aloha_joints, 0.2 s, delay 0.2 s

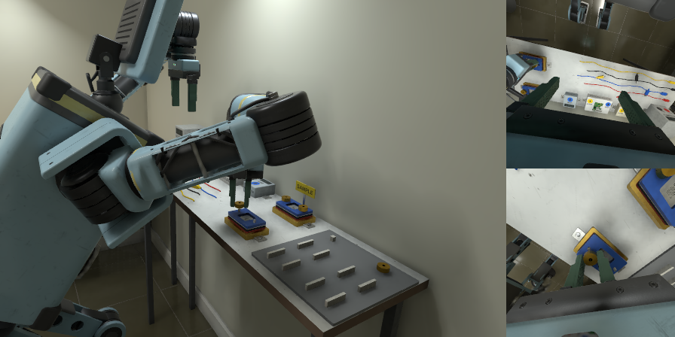R joints -25 138 71 123 111 -81 -159, 419 -165 63, 0 0 -100, 81 -59 0, 24. L joints 159 22 -74 100 -50 109 -90, 360 63 283, 0 0 -100, 0 100 0, 110. Torso joints 298. Base. Camera -10 -863 402, 53 80 -29, 84 -54 5
[2.783, 0.379, -1.300, 1.751, -0.876, 1.898, -1.568, 1.00, -0.439, 2.411, 1.246, 2.143, 1.935, -1.406, -2.769, 0.22, 0.298, 0.000, 0.000, 0.000]

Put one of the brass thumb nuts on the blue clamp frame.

[2.783, 0.379, -1.299, 1.751, -0.876, 1.898, -1.568, 1.00, -0.459, 2.440, 1.248, 2.121, 1.924, -1.395, -2.830, 0.17, 0.298, 0.000, 0.000, 0.000]
